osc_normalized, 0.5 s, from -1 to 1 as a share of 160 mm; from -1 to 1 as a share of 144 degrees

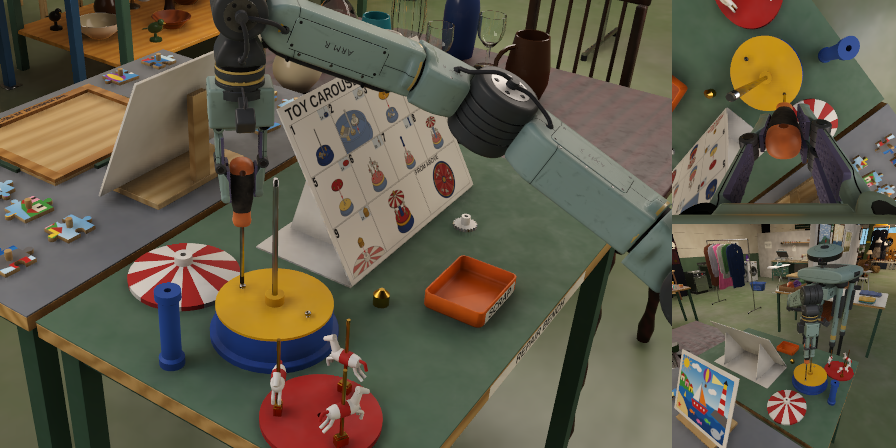R 782 296 229, -1 1 -100, 62 79 0, 31. Base. Camera -20 1034 835, 55 -65 -52, -74 -67 4

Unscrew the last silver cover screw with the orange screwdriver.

[-0.003, 0.009, 0.002, -0.001, 0.000, -0.426, 0.64, 0.000, 0.000, 0.000]
